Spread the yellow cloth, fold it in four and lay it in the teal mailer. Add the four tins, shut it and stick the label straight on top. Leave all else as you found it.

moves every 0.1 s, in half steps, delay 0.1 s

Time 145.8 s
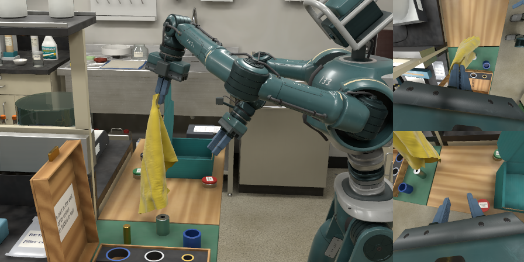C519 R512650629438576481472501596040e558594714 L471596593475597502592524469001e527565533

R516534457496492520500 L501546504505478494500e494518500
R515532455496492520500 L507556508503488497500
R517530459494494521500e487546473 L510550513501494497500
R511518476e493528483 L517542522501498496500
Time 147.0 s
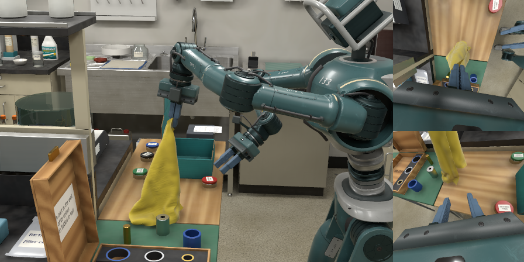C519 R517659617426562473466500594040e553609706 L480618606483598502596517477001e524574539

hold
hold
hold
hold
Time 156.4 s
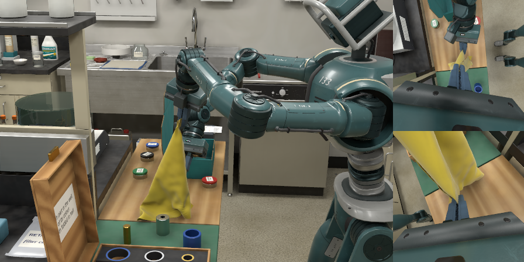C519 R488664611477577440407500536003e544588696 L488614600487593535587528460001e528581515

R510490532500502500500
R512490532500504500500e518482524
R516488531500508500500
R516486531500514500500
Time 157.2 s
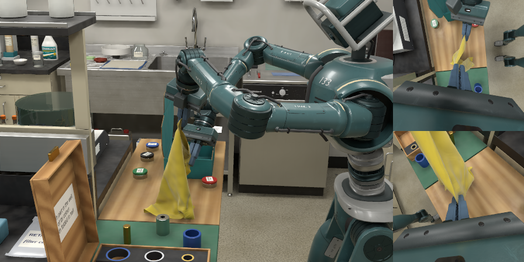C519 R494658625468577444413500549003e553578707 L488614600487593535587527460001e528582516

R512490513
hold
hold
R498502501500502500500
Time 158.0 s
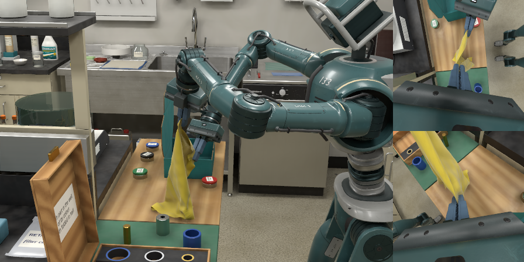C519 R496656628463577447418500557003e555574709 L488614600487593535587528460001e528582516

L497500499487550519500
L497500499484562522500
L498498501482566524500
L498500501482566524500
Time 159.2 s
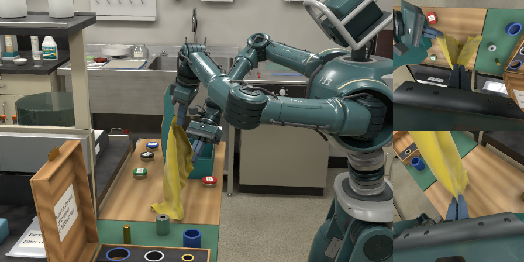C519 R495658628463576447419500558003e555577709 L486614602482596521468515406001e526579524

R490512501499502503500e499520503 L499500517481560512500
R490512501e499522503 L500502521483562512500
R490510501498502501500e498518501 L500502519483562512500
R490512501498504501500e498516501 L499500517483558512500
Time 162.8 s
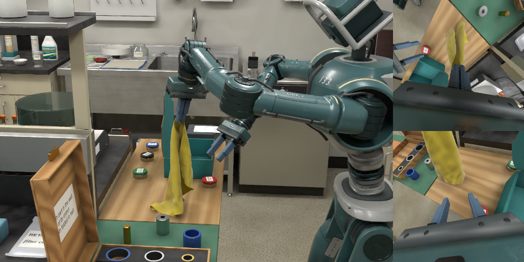C519 R513656634438567460445500584045e573599725 L486615609480597512409486461001e524576534

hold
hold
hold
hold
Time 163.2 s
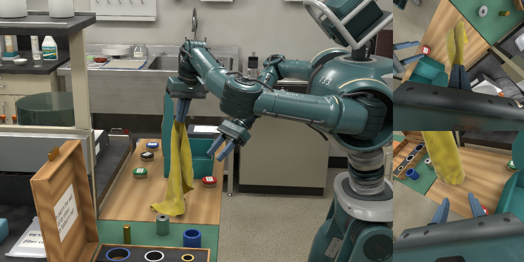C519 R513656634438567460445500584045e573599725 L486615609480597512409486461001e524576534

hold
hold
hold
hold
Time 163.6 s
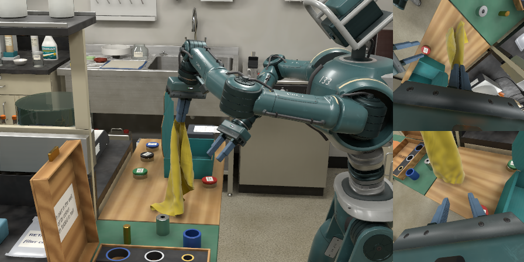C519 R513656634438567460445500584045e573599725 L486615609480597512409486461001e524576534

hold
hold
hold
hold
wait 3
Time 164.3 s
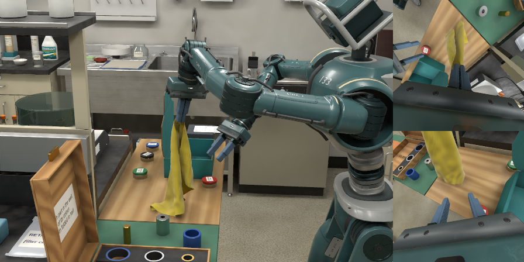C519 R513656634438567460445500584045e573599725 L486615609480597512409486461001e524576534

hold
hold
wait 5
L485472498494484502500
L471446494490466503500
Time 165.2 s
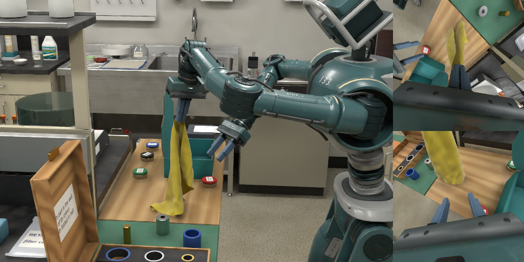C519 R513656634438567460445500584045e573599725 L485614609480597512410486460001e524576534

L465438494493452504500
L462442493500444506500
L463452490509438508500
L468464491515436508500
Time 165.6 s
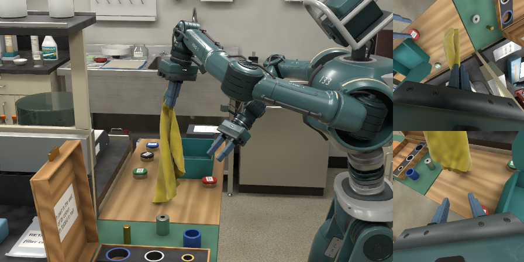C519 R513656634438567460445500584045e573599725 L477601608475597500432482429001e526568543

L470474492521438508500e505486503
L471480494523438507500e505488496
L473484494526438509500
L475486493526438509500
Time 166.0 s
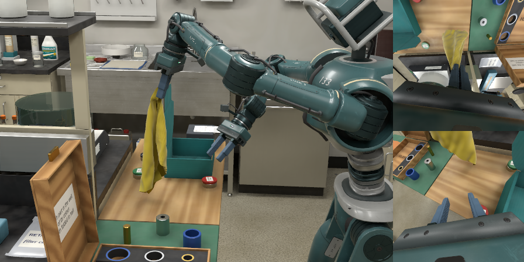C519 R513656634438567460445500584045e573599725 L471595606469595502474494404001e527565544

L475492493525438507500
R501502497500502500495 L475502493525440505500
R512508484499512503500 L482522495519450500500
R522512470497522505500 L491542497513466494500
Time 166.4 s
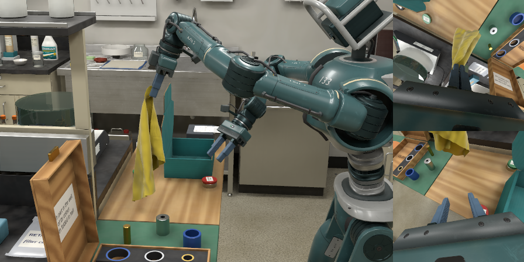C519 R513656634437567461447500585041e573599724 L466595604463593504519512403001e526566543

R525512465497526505500e457548463 L505552503505484488500e495520504
R524512463497528505500e452550452 L518554505499496484500e497518505
R526512463497528505500e451556444 L533548511498502480500
R525510467497526505500e459556442 L542540512497504478500
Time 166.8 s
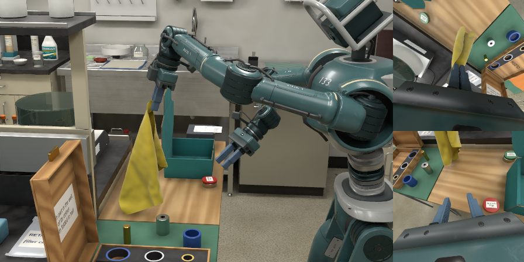C519 R519659626428564473465500594040e565609717 L468606605472596503531512406001e525570544

R517506480499516504500 L547532515497504478500
L549528516497506476500
R501502502500500500500 L549528516497506476500
L548528514497504476500
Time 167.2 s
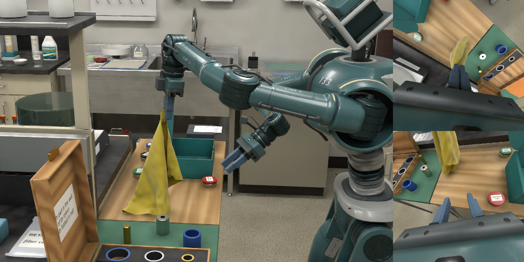C519 R522660622424562480474500597040e559617708 L478613609490599502529504404001e524574546

L550526514497504476500
L546524513497504478500
L528516508498504488500
L509504503
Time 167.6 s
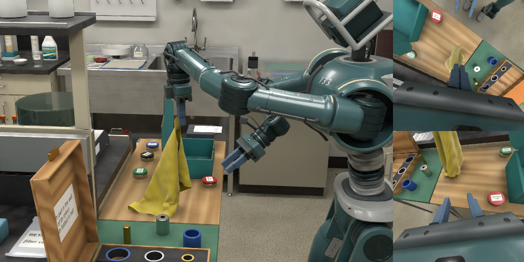C519 R522660622424562480474500597040e559617709 L488619611506600500526498403001e524579549

L500500500499500498500
hold
L500500500
hold
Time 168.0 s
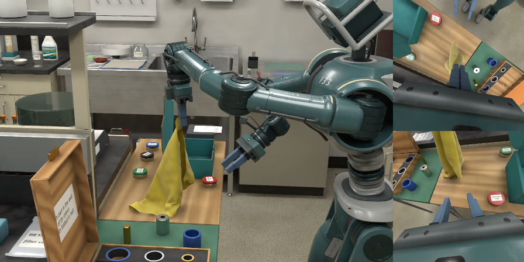C519 R522660622424562480474500597040e559617709 L488619612508600499525498403001e524579550

hold
hold
hold
hold
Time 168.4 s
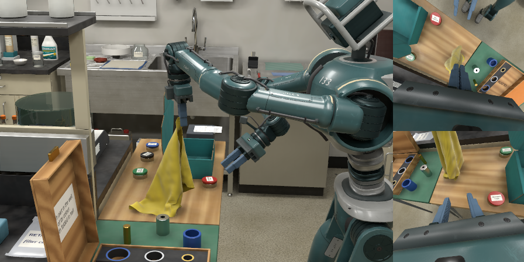C519 R522660622424562480474500597040e559617709 L488619612507600499525498403001e524579549

hold
hold
hold
hold
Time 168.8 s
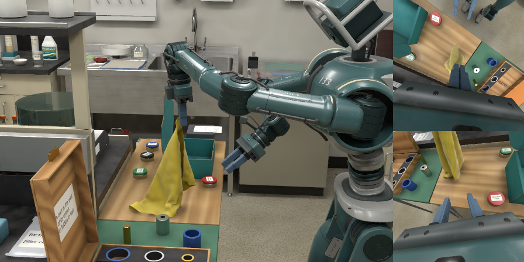C519 R522660622424562480474500597040e559617709 L488619612507600499525498403001e524579549

hold
hold
hold
hold
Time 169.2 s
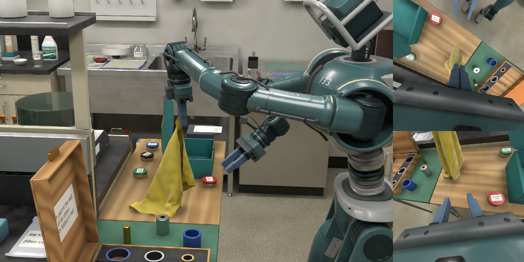C519 R522660622424562480474500597040e559617709 L488619612507600499525498403001e524579549

hold
hold
hold
L500500500501528502500
L502500499501558504500
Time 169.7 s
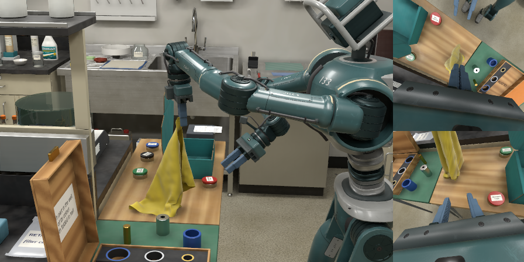C519 R522660622424562480474500597040e559617709 L488619612507600499525498403001e524579549

L504500499504576505500e498494494
L504498499504584505500
L504498499504588505500
L503500501503588503500
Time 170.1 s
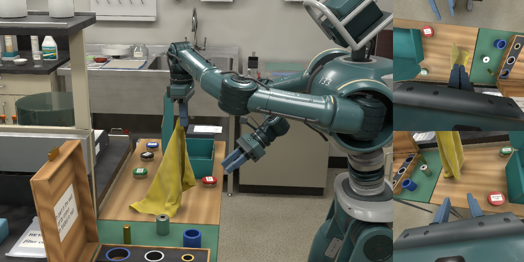C519 R522660622424562480474500597040e559617709 L489619611503600499472499404001e524579548

L503500501501588502500
L504500501501588502500e500498494
L504500501503588501500
R499500496500502500510 L504498499502588499500
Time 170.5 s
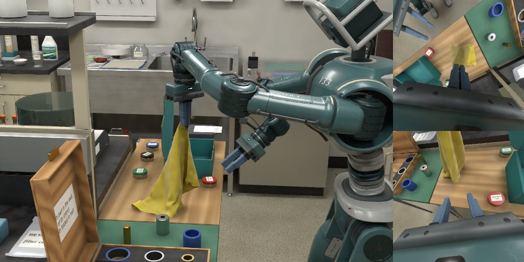C519 R522660623424562480474500597040e559617709 L490619612500600499418499443001e523579546

R495502485499512498500 L504500499500588500500
R493506471500524494500 L504502501498588501500e500500500
R492506463500528492500 L505500503500588500500
R494504462500528494500 L505498503500588500500
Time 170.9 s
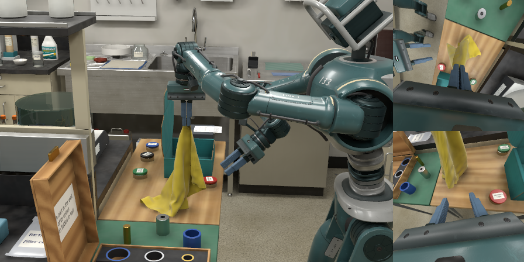C519 R521661619424563487483501599050e555621701 L491619612499600500400499506001e523580546

R495506464500528494500 L504500505500588500500
R493506464500528494500e475524420 L504502507500588500500e502496506
R495506464500528492500e480520422 L504502507500588500500
R496504466500526494500 L504500507500588500500
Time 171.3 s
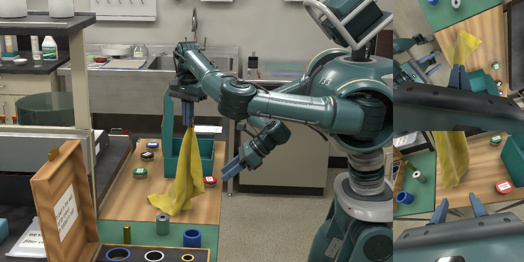C519 R520662611426567503505501600050e548628684 L492619613500600500426500567001e523580546

R498502480501516496500 L505502509500580500500
L502502508500568500500
L502500506500540500500
L501500502500514500500
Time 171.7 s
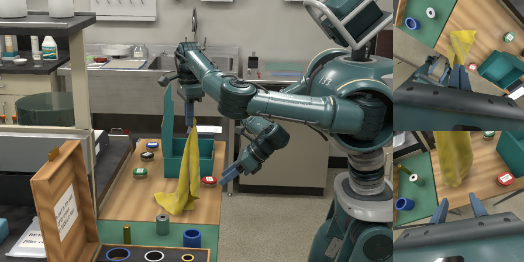C519 R519662606429570513518500598050e546631674 L492619614500600500477500597001e523581547

hold
hold
hold
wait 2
L491500499501472502500
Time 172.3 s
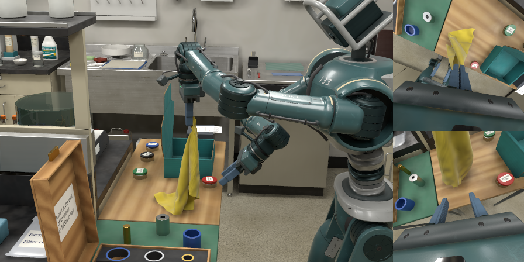C519 R519662606429570513517500598050e546631674 L492619615500600500483500598001e523581548

L480500498501442504500
L472500498504426505500e501494502
L468500499504416507500e501492504
L466500498504412507500e502494506
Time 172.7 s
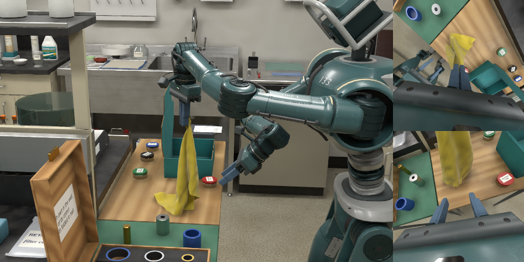C519 R519662606429570513517500598050e546631674 L488620614496600501442497581001e523581548

L464502499506412506500
L462504499509412508500
R498502501500498500490 L460506500511412509500
R489508504499488498500 L458508500511412509500
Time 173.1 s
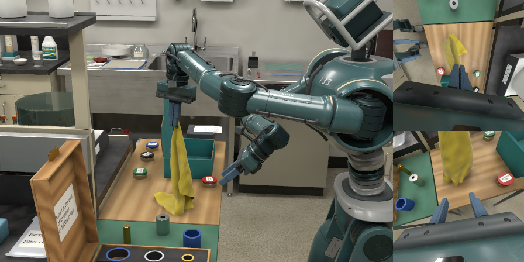C519 R519662606429570512517500599050e546631674 L480620614490599502404490526001e523580550

R479514507499478496500 L458508500513412508500e501500510
R474518510500472494500 L456510501515412508500e502496512
R474518510500470494500 L456510499516414510500e500502515
R476518510499470496500 L456510499518414509500
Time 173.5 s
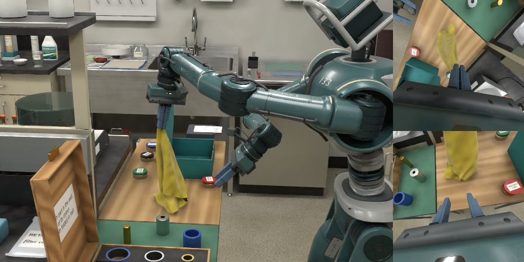C519 R514666608431572501500500600040e547628682 L470622614482598503410485460001e524581552

R478516509499474496500 L458510499520416511500
R487510506501484496500 L461510497518424509500
L468508499515438508500
L483504499509464503500
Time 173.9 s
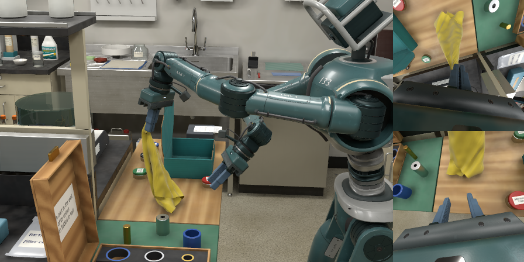C519 R511669610434574490485500599040e549625691 L461624613474597502450488414001e524583555

R500500500
L500500500
hold
hold
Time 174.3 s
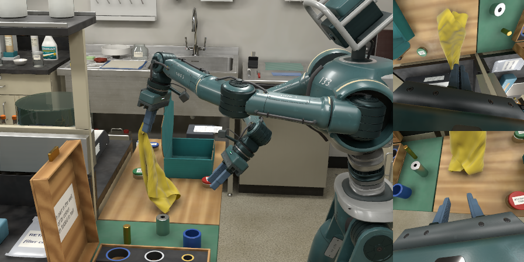C519 R511669610434574490485500599040e549625691 L460625613473596502459490409001e524583556

L500500500500498500500
hold
hold
R500492508495494512500e508492520 L506478498502496499500
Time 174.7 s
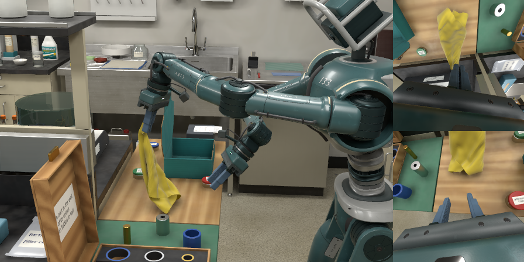C519 R511669610434574490485500599040e549625691 L460625613473596502459490409001e524583556

R500482521492488528500 L516448497503490501500
R505474528490484537500 L524428497504486501500
R507472529490482537500 L529422497506482498500e507456487
R505472530490482537500 L530426495506478498500
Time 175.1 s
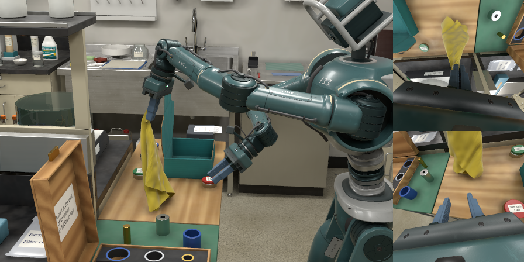C519 R511664614421558479475502597040e554624699 L464613613472596503467493406001e524579554

R506472527489482537500 L533432492506476498500
R506472527489482537500 L537440491508474498500
R508472527490482537500e555490550 L541444489508470498500
R506480519494488527500e537492532 L541448489507468496500
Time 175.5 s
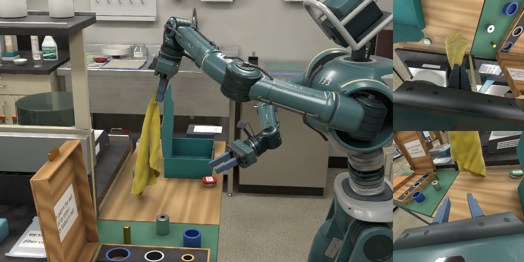C519 R513658620413532463462502592040e567623712 L471598611473596502486498401001e526571551

R502492508e514498512 L541448491509468495500
L541450491510468497500
R500500500500500500500 L541452489508470498500e512462484
R500500500 L527466494505478496500e513462490
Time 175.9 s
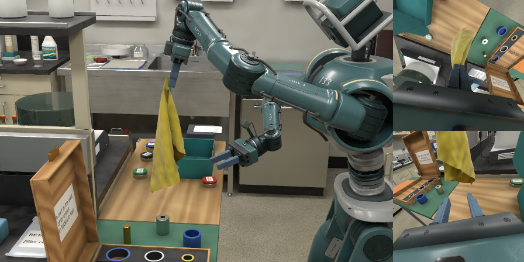C519 R513656622412524459458500591040e571622716 L481587609475597503510505401001e527565548

L511486496
hold
hold
hold
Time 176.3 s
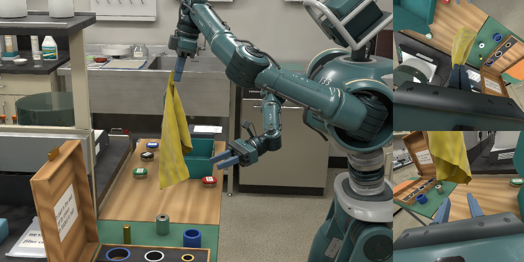C519 R513656622412524459458500591040e571622716 L483584608476597502517506402001e529560546

hold
hold
hold
hold
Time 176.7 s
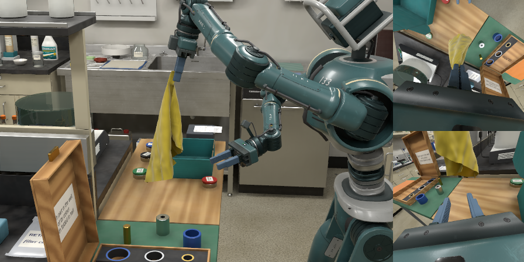C519 R513656622412524459458500591040e571622716 L483584608476597502517506402001e529561546

hold
hold
hold
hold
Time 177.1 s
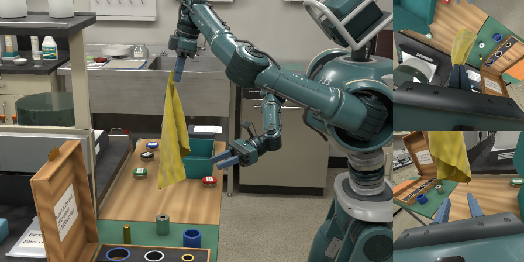C519 R513656622412524459458500591040e571622716 L483584608476597502517506402001e529561546

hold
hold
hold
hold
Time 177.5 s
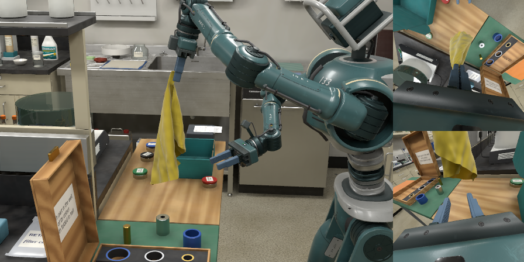C519 R513656622412524459458500591040e571622716 L483584608476597502517506402001e529561546

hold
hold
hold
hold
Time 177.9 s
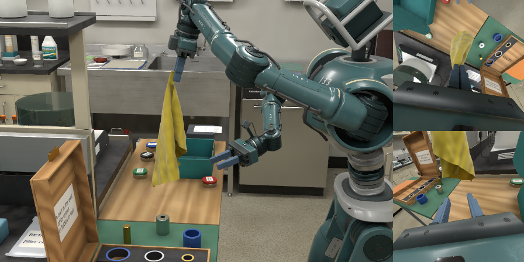C519 R513656622412524459458500591040e571622716 L483584608476597502517506402001e529561546

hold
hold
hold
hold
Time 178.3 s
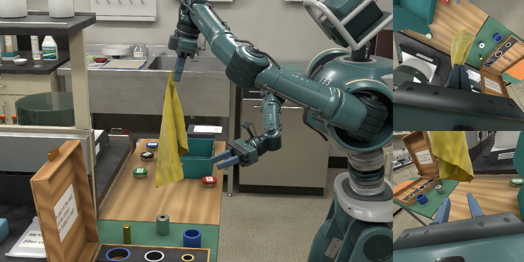C519 R513656622412524459458500591040e571622716 L483584608476597502517506402001e529561546

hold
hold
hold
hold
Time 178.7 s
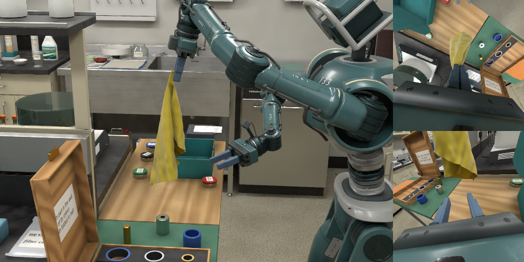C519 R513656622412524459458500591040e571622716 L483584608476597502517506402001e529561546

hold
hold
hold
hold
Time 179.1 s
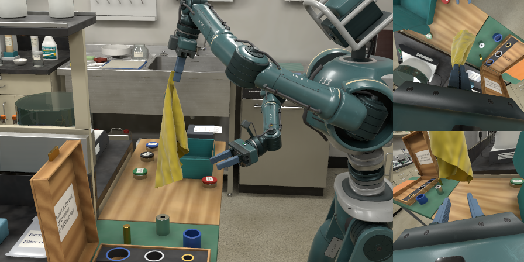C519 R513656622412524459458500591040e571622716 L483584608476597502517506402001e529561546

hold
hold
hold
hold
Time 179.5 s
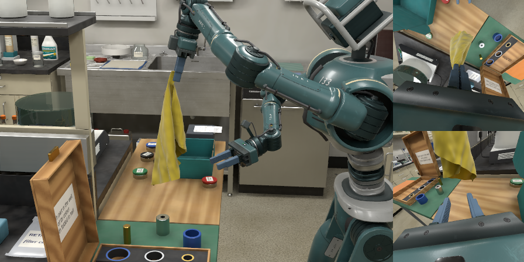C519 R513656622412524459458500591040e571622716 L483584608476597502517506402001e529561546

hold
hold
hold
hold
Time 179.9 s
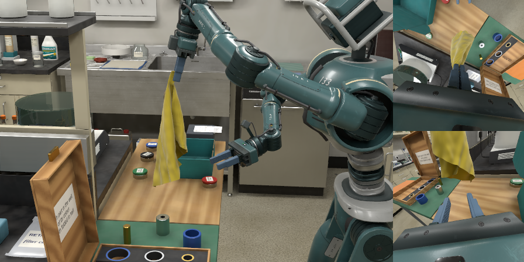C519 R513656622412524459458500591040e571622716 L483584608476597502517506402001e529561546

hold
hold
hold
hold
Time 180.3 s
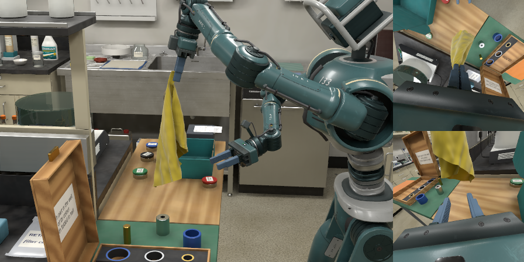C519 R513656622412524459458500591040e571622716 L483584608476597502517506402001e529561546

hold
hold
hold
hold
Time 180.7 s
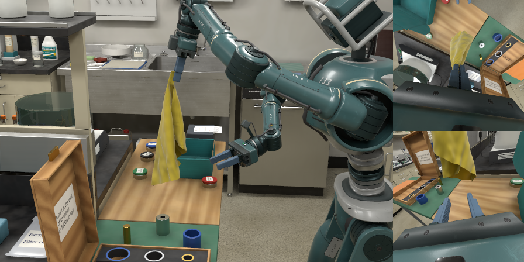C519 R513656622412524459458500591040e571622716 L483584608476597502517506402001e529561546

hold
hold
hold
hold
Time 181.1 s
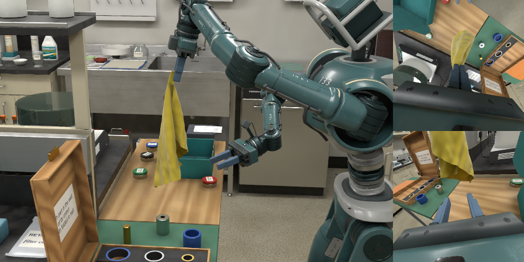C519 R513656622412524459458500591040e571622716 L483584608476597502517506402001e529561546

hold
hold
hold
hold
